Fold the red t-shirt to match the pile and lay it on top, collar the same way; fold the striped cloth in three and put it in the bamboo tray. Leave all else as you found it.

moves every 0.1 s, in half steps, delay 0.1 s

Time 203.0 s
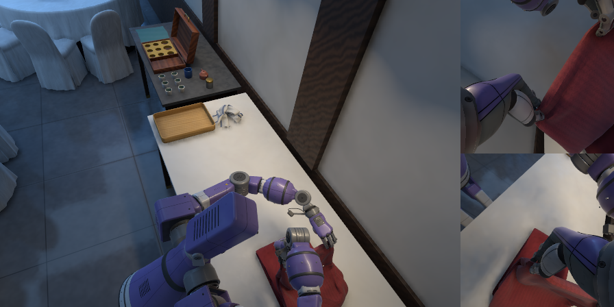C548 R571799372518588457466547581004t515533625i522551626m505552624r487548621e573746301 L621799392548579462479552583002t514467624i521450626m504450627r487452622e526781455

R497510508 L496510510
hold
hold
hold
hold
hold
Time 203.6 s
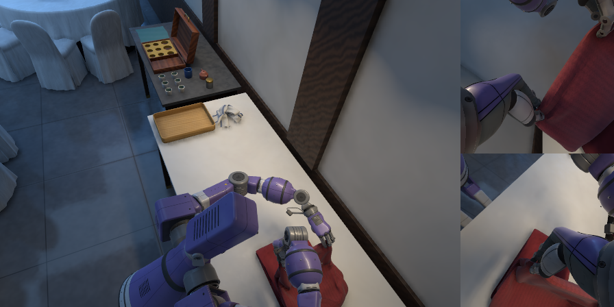C548 R571800373518588456466547581004t515533625i522551626m505552624r487547621e573746302 L620800394548579462479552583002t514467624i521450626m504450627r487452622e526782455

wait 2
R496506507 L499506507500502500500
R491512514 L494512514
R491516517499500499500 L493518518500502503500
R490518518 L491518520
R489520520 L491518520500502500500
R490520521499500499500 L490520521500502500500
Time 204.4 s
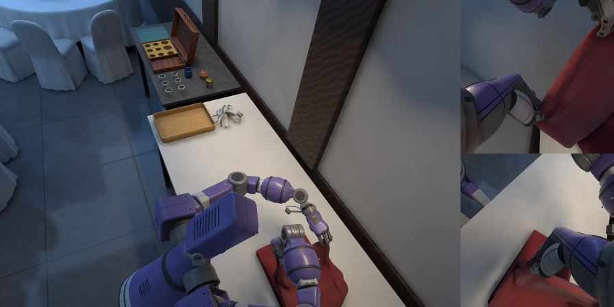C548 R569804377519588456466548581004t515533625i522551626m505552624r487547621e575747307 L618804398546580462480552583002t514467624i521450626m504450627r487452622e524785457

R490522521e503498525 L490522521499502501500
R489524523e501496527 L489524523
R487524524499500499500e503500531 L489526525500502500500
R486524525 L489526525499504501500
R487526524 L489526525
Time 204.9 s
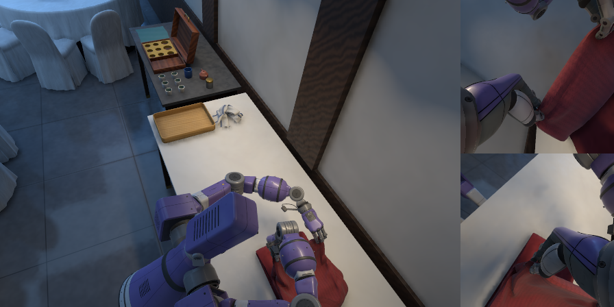C548 R565811384519587455466549580004t515533625i522551626m505552624r487547621e576747315 L615811405545580460482552583002t514467624i521450626m504450627r487452622e521789460

R487528527499500499500 L489528525500502503500e489508508
R487530527 L487528527e490506510
R486530525499500499500 L487528527499502501500
R487528527497500500500 L487530527
R487528527496500499500 L487528527499500501500
